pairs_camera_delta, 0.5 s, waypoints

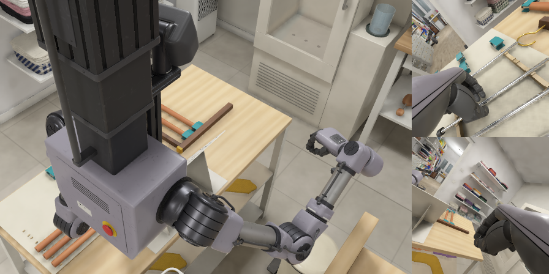R 346 36 1489, -31 27 91, -43 -90 12, 0, tips 15 41 123, 21 51 125, 5 49 125, -12 41 60, -27 39 55. L -317 146 1762, 11 77 63, 78 33 -54, 18, tips 15 -31 125, 22 -63 126, 5 -63 126, -11 -40 66, -27 -38 59. Base. Camera 2231, 5 -68 -73

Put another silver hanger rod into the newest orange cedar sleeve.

R: position x=+0 y=+0 z=+0 grip=+1 thumb thumb_x=+1 thumb_y=+3 thumb_z=-1 index index_x=+0 index_y=-2 index_z=+0 middle middle_x=+0 middle_y=-1 middle_z=+0 ring ring_x=+0 ring_y=-1 ring_z=-1 little little_x=+0 little_y=+0 little_z=-1 | L: position x=+1 y=+3 z=+2 rotation rx=-0.2 ry=-0.1 rz=+0.7 grip=-9 thumb thumb_x=+0 thumb_y=-5 thumb_z=+0 index index_x=-1 index_y=+6 index_z=+0 middle middle_x=+0 middle_y=+6 middle_z=+0 ring ring_x=+0 ring_y=+0 ring_z=+0 little little_x=+0 little_y=+0 little_z=+0 | base forward=+0 left=+1 turn_left=+0.0
